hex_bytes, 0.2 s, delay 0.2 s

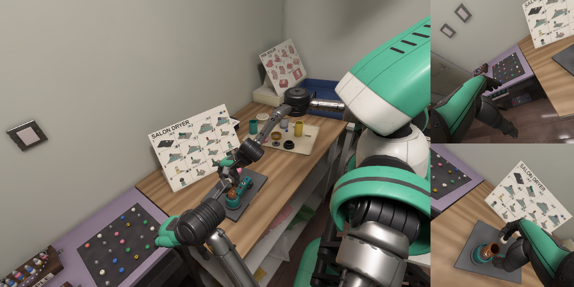R -35 639 610, -1 100 0, -69 -1 72, 45, tips 15 16 125, 24 77 125, 6 77 125, -10 41 65, -21 40 58. L -150 521 294, 0 100 0, 85 0 -52, 96, tips 15 12 123, 21 -106 124, 4 -106 125, -13 -107 122, -28 -104 102. Base. Camera 799, -9 59 80, 99 15 0

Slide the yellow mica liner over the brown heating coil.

6238237E380A7E87E17308008008008008008008008008008008008007FD7F2808800800800800800800000800800800800800800800800800800800800800800800800800800
